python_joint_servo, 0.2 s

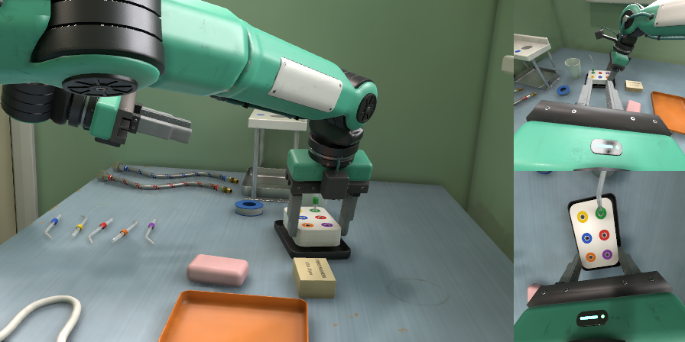R joints 94 25 -113 47 -60 66 -52, 817 -255 41, 11 26 -96, 92 -40 0, 67. L joints 106 4 -117 105 16 -68 -74, 645 -141 177, 90 -35 -26, -40 -90 -16, 26. Torso joints 527. Camera 300 -861 322, 54 81 -24, 84 -54 5
right.servo_j([1.634, 0.445, -1.967, 0.816, -1.043, 1.154, -0.912])
right.gripper.move(0.067)
left.servo_j([1.850, 0.069, -2.049, 1.828, 0.275, -1.187, -1.289])
left.gripper.move(0.026)
torso.move(0.527)

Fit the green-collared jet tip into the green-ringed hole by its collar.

right.servo_j([1.622, 0.442, -1.966, 0.812, -1.045, 1.145, -0.913])
right.gripper.move(0.057)
